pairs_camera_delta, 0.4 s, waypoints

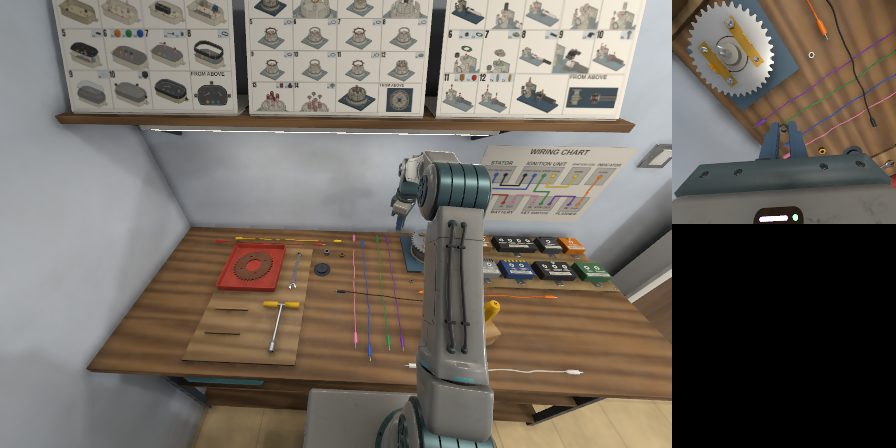R 235 5 883, 0 76 66, -55 55 -63, 12. Base. Head 2 41. Camera 760, 0 -75 -66

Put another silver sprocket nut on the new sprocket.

position x=+95 y=-24 z=+9 rotation rx=-0.2 ry=-32.8 rz=-28.6 grip=-12 | base forward=+0 left=+0 turn_left=+0.0
